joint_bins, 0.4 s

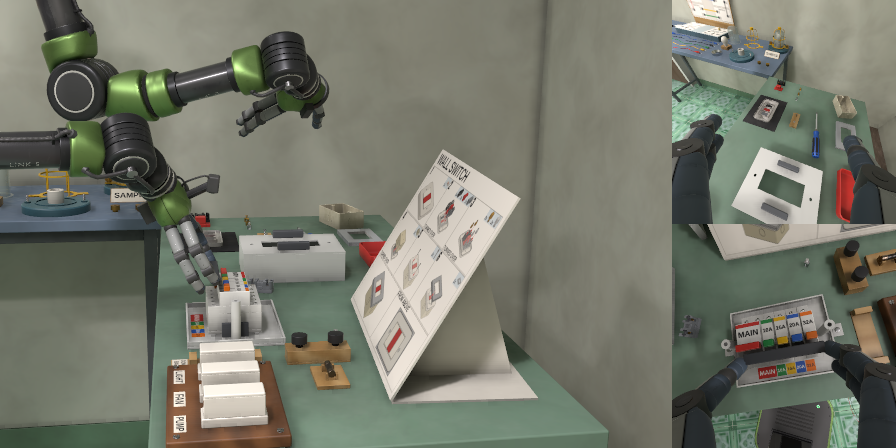R joints -34 -5 94 40 -56 86, 440 82 100, 42 18 -89, 28 -96 -6, 86, tips 0 -49 146, 12 49 147, -12 60 146. L joints 4 9 96 117 87 4, 463 439 282, -50 66 -55, 80 60 0, 126, tips 0 75 145, 12 -74 147, -12 -74 146. Torso joints 823. Base. Camera 887 -1170 468, -19 96 -22, 98 20 2

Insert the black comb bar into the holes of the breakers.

127 128 120 131 135 123 146 128 128 128 128 128 128 128 128 128 128 128 128 128 128 128 255 128 128 128 128 128 128 128 128 128 128 128 128 128
